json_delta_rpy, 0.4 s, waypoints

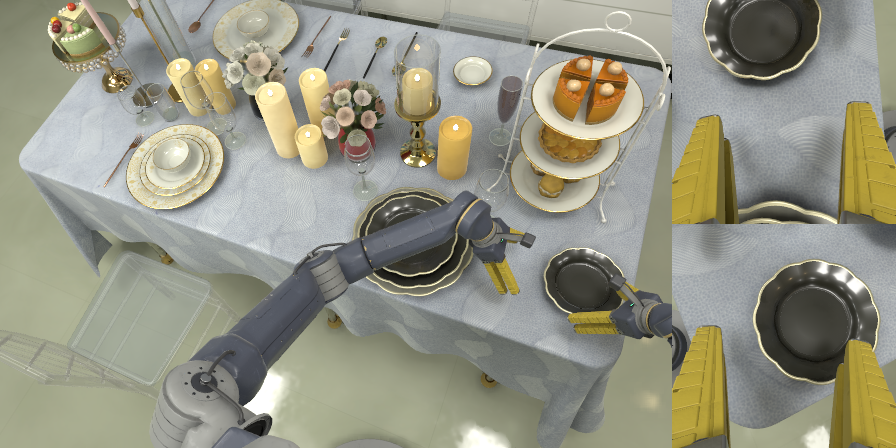R 747 -129 72, 12 59 -80, 98 -21 -1, 110. L 719 55 76, 22 -52 -82, -92 -39 0, 110. Camera 166 -79 1278, 27 41 -87, 66 -74 -14

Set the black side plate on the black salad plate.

{"right": {"position": {"x": 33.3, "y": -49.3, "z": -9.7}, "rotation": {"roll": -2.9, "pitch": 0.1, "yaw": -3.1}}, "left": {"position": {"x": 53.4, "y": -54.0, "z": -13.9}, "rotation": {"roll": 0.6, "pitch": 0.2, "yaw": -1.6}}}
